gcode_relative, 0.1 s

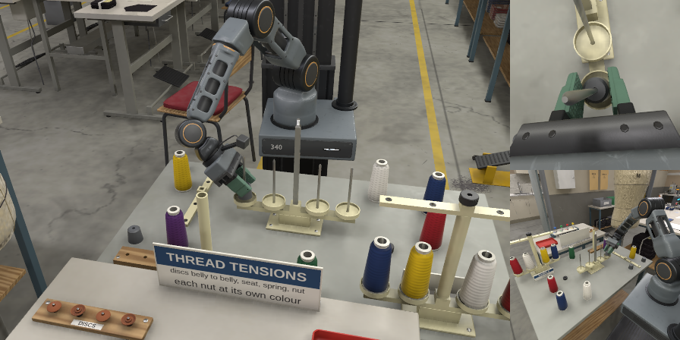R 499 -100 887, 7 71 -70, 99 -10 0, 33. Camera 1496 58 1566, -84 -11 -53, -12 99 -2

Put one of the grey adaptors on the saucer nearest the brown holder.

G91 G1 X0.1 Y0.3 Z-2.0 A0.2 B0.1 C0.1 S44.3
